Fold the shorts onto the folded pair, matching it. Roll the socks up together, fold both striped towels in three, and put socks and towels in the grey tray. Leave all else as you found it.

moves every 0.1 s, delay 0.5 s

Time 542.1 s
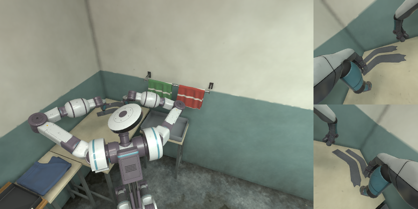C536 R425770610495599513455486588042t522526653i530589655m506589655e551750575 L371770591495599513519514403043t522474653i530411655m506411654e291712481

R494503508499502500500t500495500i500505500m500505500 L493501496499499500500t500498500i500502500
R489505512499503500500t500492500i500508500m500509500 L488502493t500492499i500505499m500502500
R485506516499504500500t500489500i500511500m500510500 L484503490499499499500t500499500i500501500m500500501
R482509520498505500500t500488500i500511500m500511500 L480504488498498499500i500499500
R480510523498506499500t500488500i500511500m500511500 L477504486498498499500
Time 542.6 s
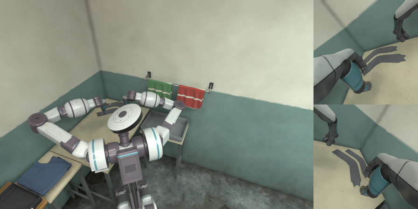C536 R425770610495599513455486588043t522526653i530589655m506589655e551750575 L370770591496599513519514403043t522474653i530411655m506411654e291712481

R480512524498507499500t500488500i500511500m500511500e474501510 L476505486498498499500e490511477
R480513524499507500500t500489500i500511500m500511500e475501509 L477505485498497499500m500501499e490512478
R480514524499506500500t500489500i500511500m500511500e475503508 L478505485498497499500e491510478
R481514524499506500500t500489500i500511500m500512500 L478504485497498500500e492509478
R481515524499507500500t500491500i500508500 L478505485497498500500
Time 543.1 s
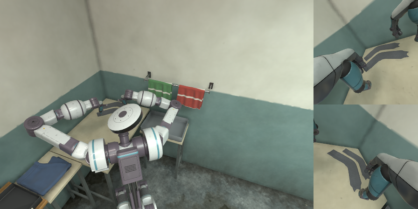C536 R418774618496599510462489592068t521514653i530602655m506602655e543752579 L362771585496599511522511403039t522471653i530413654m506411655e287714474

R481516524498507500500 L478505485498498499500
R481516523498507500500 L478505485498498499500
R481516522499506500500 L478505484498497499500
R482517522499506500500e473503504 L479505484498497499500
R483517523499507500500e474503503 L479505484497498499500
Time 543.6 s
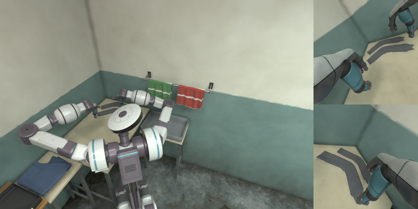C536 R407781631498600506473494596103t521496653i530620655m506620655e528753584 L350774577497600507526507404039t522472653i530412655m506412654e282720461

R483517523499507500500e471504503 L479505484497498499500
R482519523499507500500e471506502 L479505483498497499500
R482519522500506500500e472506501 L479505483
R483518522500505500500e473506500 L480506483499498500500
R483517522501504500500e474505499 L480506482499498500500
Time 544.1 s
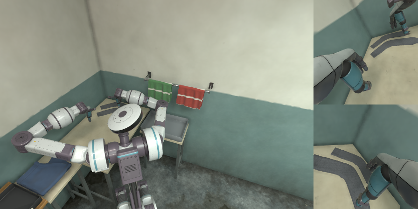C536 R397790644499600502486498599109t521493653i530622655m506622655e513756587 L338777568499600503531503405039t522472653i530412655m506412654e279725448

R483519522501504500500 L481506482500498500500
R485521521501504500500 L482506483500498501500
R487523518501504500500 L483506484500498500500
R492524511501503501500 L489503489499498500500
R496523504502502501500 L494501494
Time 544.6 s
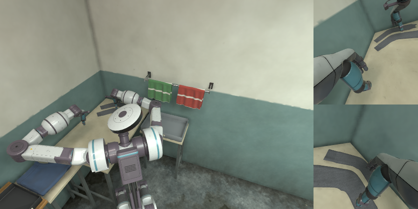C536 R387801657500600499498501600109t521493653i530622655m506622655e494759587 L326780558500600500535500406039t522472653i530412655m506412654e277734432

R500518502
R500514500e500504500
R500508500500500500500
R500505500 L499500499
R500504500
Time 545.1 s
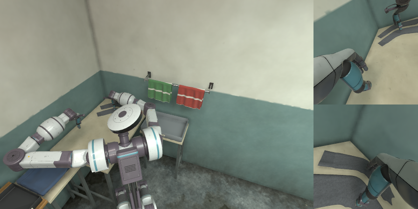C536 R381812665500600499504501600109t521493653i530622655m506622655e484764586 L318783551500600500538500407039t522472653i530412655m506412654e277739423

R500504500 L500500500
R500504500
R500504500
hold
hold
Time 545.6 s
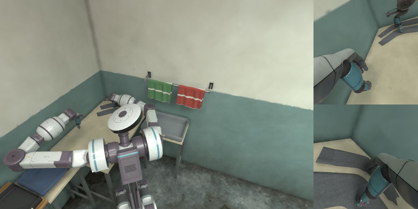C536 R381818665500600500504500600109t521493653i530622655m506623655e483767586 L318783550500600500538500407039t522472653i530412655m506412654e277739422

hold
R499504497
R499504492
R497503486
R496503482
R496503478
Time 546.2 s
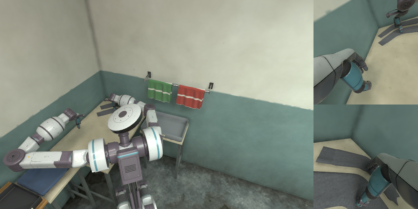C536 R381818665500600501504499600109t521493653i530622655m506623654e484767586 L318782550500600500538500407039t522472653i530412655m506412654e277739423

R495503475m500497501e505502500
R495503473m500496501e504502500
R494503472e502502500
R494503472m500496501
R495503474m500496500
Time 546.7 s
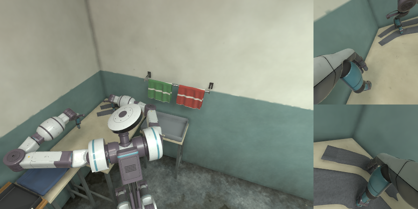C536 R380818660500600501504499600111t521493653i530622655m506625654e485768586 L318782550500600500538500407039t522472653i530412655m506412654e277739423

R497503484m500496500
Rm500496500
Rt501500500
hold
hold
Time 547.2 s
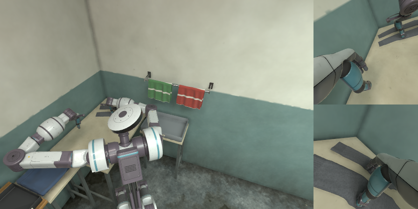C536 R377818645500600502504498600110t521493653i530622655m506624655e487769586 L318782550500600500538500407039t522472653i530412655m506412654e277739423

R499503496
R499503492
R498503488m501498501
R498503485
R497503481
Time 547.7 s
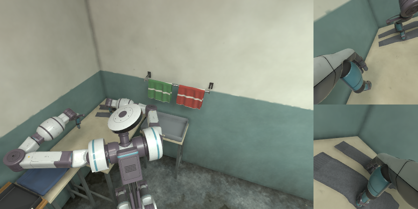C536 R376818642500600501504499600109t522493653i530622655m506622654e487769586 L318782550500600500538500407039t522472653i530412655m506412654e277739423

R496503478t499500500m500498501e499500500
R495503477
R496503477
R496503476
R496503476m500496500
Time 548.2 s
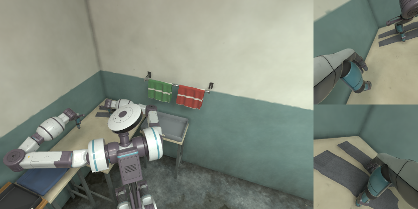C536 R375818636500600501504499600109t522493653i530622655m506623654e487770586 L318782550500600500538500407039t522472653i530412655m506412654e277739423

R496503476
R495503477e496502499
R496503479e496499500
R497502483e496500500
R498502487e497503499
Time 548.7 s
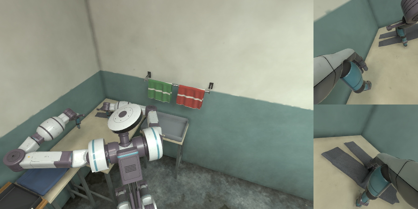C536 R373818623500600502504498600110t521493653i530622655m506624655e487772585 L318782550500600500538500407039t522472653i530412655m506412654e277739423

R498502491
R499502495
Rm499498501
hold
hold
